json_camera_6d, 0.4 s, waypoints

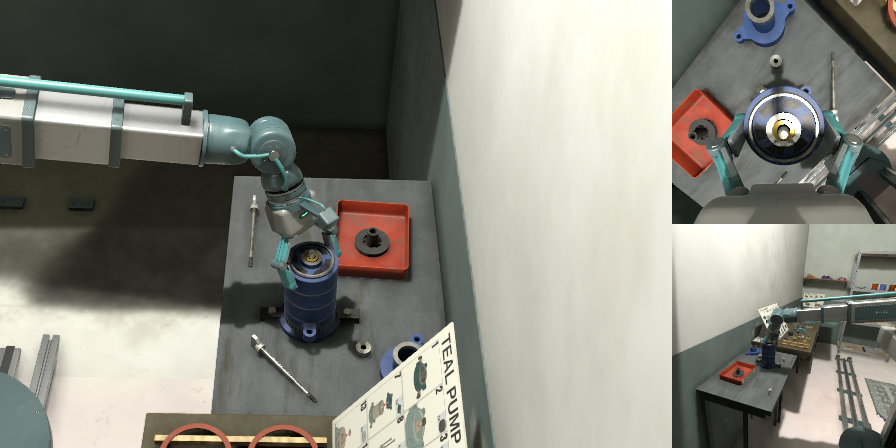R -38 73 1510, 26 84 47, -71 50 -50, 86. Base. Camera 1252, 4 -68 -73
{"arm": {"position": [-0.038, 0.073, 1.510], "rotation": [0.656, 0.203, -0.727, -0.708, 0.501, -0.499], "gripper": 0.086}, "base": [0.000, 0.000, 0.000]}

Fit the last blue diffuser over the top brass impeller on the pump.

{"arm": {"position": [-0.038, 0.074, 1.510], "rotation": [0.656, 0.203, -0.726, -0.708, 0.500, -0.499], "gripper": 0.096}, "base": [0.000, 0.000, 0.000]}
